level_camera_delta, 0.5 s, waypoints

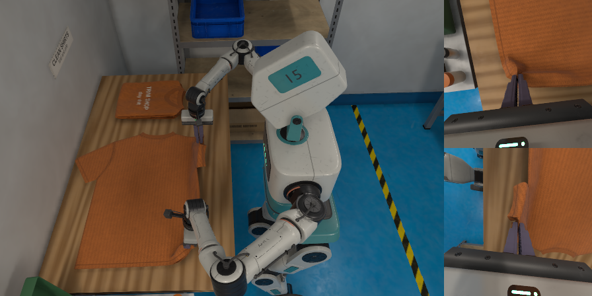R -125 1175 1042, -1 100 1, -100 -1 -1, 5. L -156 1240 577, -19 98 -1, -2 0 100, 4. Base. Camera 2071, -2 76 64, 100 2 0

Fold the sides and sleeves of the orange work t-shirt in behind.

R424470499499500502502 L465486499500500487502 B500500500
